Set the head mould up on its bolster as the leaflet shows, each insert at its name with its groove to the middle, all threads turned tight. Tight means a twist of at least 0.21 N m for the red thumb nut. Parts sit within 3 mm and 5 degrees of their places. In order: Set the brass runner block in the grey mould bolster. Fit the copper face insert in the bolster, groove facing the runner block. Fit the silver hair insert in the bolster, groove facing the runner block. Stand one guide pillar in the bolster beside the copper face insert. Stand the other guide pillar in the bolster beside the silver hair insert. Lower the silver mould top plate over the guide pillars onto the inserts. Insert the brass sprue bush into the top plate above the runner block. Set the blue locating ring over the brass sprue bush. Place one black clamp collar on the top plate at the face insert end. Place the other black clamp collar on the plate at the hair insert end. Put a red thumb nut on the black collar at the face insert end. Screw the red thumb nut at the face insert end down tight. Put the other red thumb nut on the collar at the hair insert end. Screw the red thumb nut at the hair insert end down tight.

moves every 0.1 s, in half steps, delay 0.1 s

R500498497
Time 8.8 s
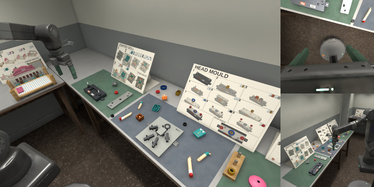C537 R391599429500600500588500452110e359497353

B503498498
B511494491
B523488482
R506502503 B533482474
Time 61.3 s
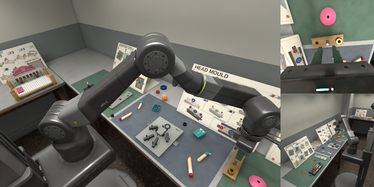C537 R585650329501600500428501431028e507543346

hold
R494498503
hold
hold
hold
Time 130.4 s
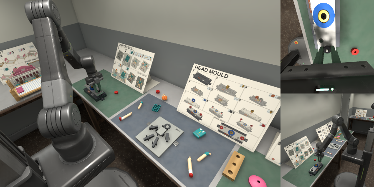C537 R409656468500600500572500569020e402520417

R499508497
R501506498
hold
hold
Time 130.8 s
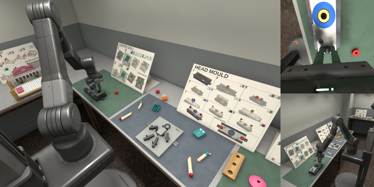C537 R409657468500600500572500569020e401521419

R501502498498500499512
hold
hold
R501500498
hold
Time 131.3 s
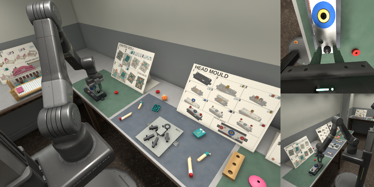C537 R409658468500600499573500569032e401521419

hold
R505486496502498501500
R513472493502492501518
R534464491500482500500
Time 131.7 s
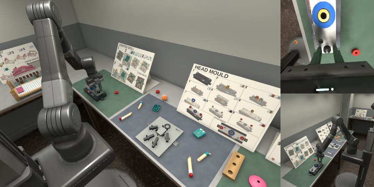C537 R409657468500600500572500569032e402520418

R555464496500472500500
R574480515500462500500
R587502532500456500500
R587520541500456500500
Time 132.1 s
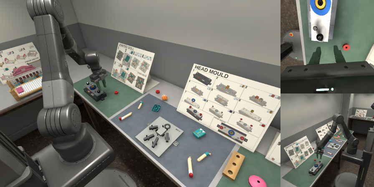C537 R423651470500600500552500585050e412518417

R577528542501462498500
R552528531501474498500
R525520516501486498500
R511510506501494498500
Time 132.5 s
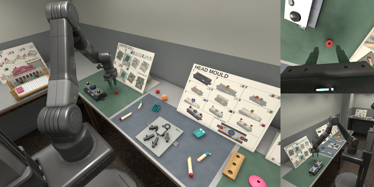C537 R437656477500600500531500595050e418524423

hold
R501500498
hold
hold
hold
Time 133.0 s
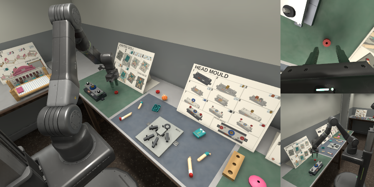C537 R438658479501600500529500596050e419526425

R497514496
R497532496501500503500
R497548496
R499552497
R497540496
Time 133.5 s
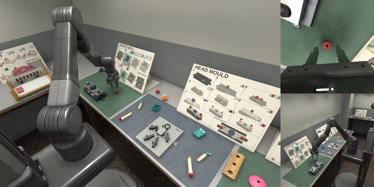C537 R438664478499600500529500596050e419530428

R499522497
hold
hold
R499498497500498500460
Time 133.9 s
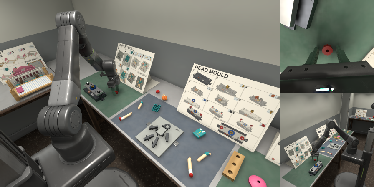C537 R437671478499600500529500596050e419534432

R499498497500498500460
R501498498500500500460
R501498498
R499500497500500500464
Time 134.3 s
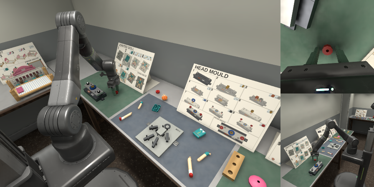C537 R437671478499600500528500596036e419534432

hold
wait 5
R496484500500496500500
R487466502500488500500
R468442508501474498500
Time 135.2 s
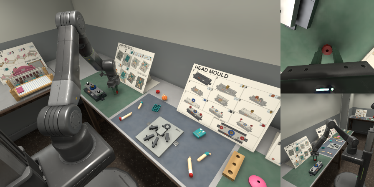C537 R437668478500600500526500597028e418531430

R448426515501458498500
R426428523500448500500
R409440530499444502500
R394460536499444502500
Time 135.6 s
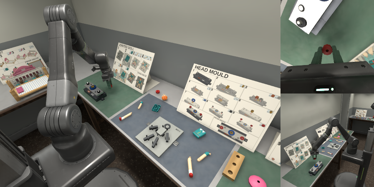C537 R426655482500600500498500600028e412525425

R385476540500448500500
R382484540500450500500
R383484539501450503500
R394490536501454503500
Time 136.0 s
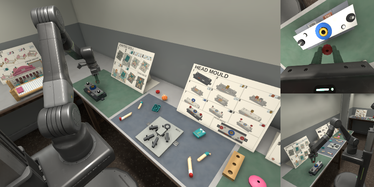C537 R398649492501600499453501588028e395527424

R410494531502460501500
R441502520500474500500
R470506509500488500500
R489506503502494501500
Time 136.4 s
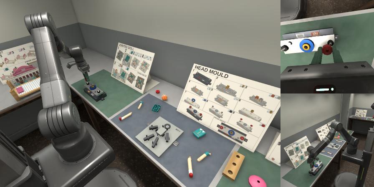C537 R381648498501600499433501574028e388531426

hold
R500498500
hold
hold
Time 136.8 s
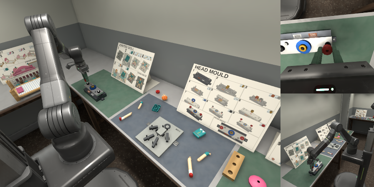C537 R380649499500600500431500572028e387532426

hold
R501500498
R501506498499500502500
R500508500
R501508498
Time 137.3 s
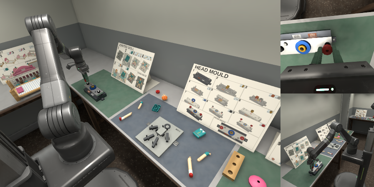C537 R380650499499600499431500573028e388533427

R499508497
R499508497
R501508498
R501508498
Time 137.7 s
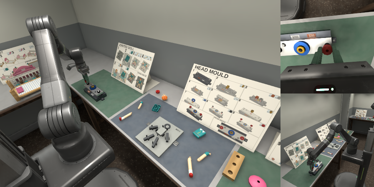C537 R380652499500600500431500573028e387534428

R501506498
hold
hold
R499502497500550500500
R499502497500598500500
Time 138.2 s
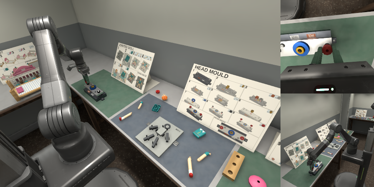C537 R380653499499600500431500573028e387535428

R499502497500614500500
R499502497500616500500
R499502497500616500500
R501502498500616500500
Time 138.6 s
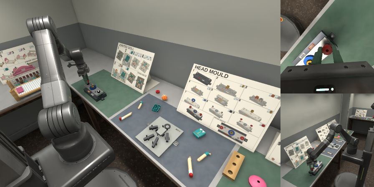C537 R380653499500600500515500599028e387534428

R500502500500616500500
R500502500500616500500
R500502500500616500500
R500502500500616500500
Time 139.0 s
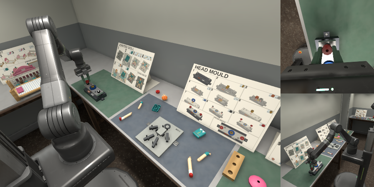C537 R380653499500600500580500560028e387534428

R500502500500616500500
R500502500500616500500
R500502500500616500500
R502502501500616500500
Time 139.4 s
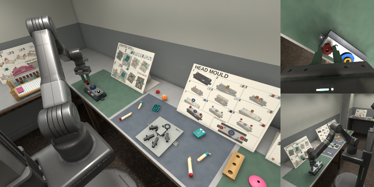C537 R380653499500600500597500477028e387535428

R503502499500616500500
R503502499500616500500
R503502499500616500500
R503502499500616500500
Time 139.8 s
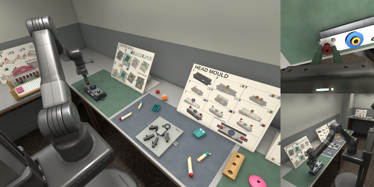C537 R379653499500600500545500411028e387535428

R503502499500616500500
R503502499500616500500
R503502499500616500500
R504502497500608500510
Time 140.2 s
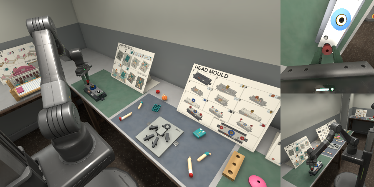C537 R379653499500600500460500408028e387535428

R502502496500568500500
R502502496500524500500
hold
R501498498500492500500
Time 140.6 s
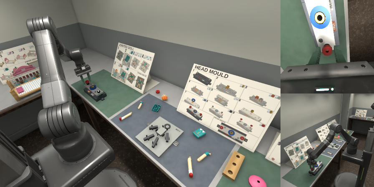C537 R380654499500600499420500441038e387535428

R501496498500452500500
R501498498502410501500
R501498498502390501500
R501498498500386500500
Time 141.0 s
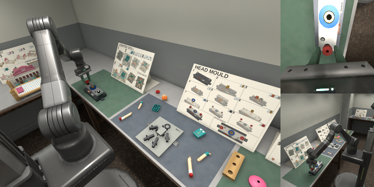C537 R380654499500600500446500416038e387535428

R500498500500388500500
R498498499500388500500
R499498497500386500500
R501498498500386500500
